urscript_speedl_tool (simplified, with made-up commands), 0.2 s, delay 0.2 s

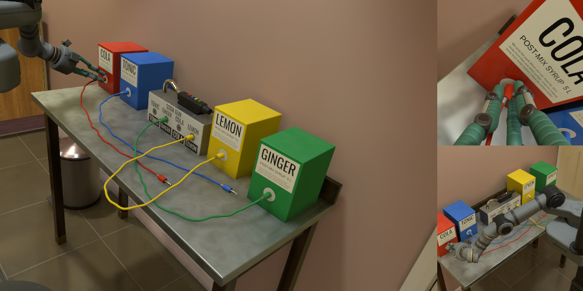R -431 537 1472, 66 49 56, 37 -87 32, 19. Camera 605, 7 47 88, 99 -15 0

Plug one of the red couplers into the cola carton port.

speedl(in_tool([-0.005, 0.013, 0.021, -0.05, -0.04, 0.00]), a=5)
rq_move(237)
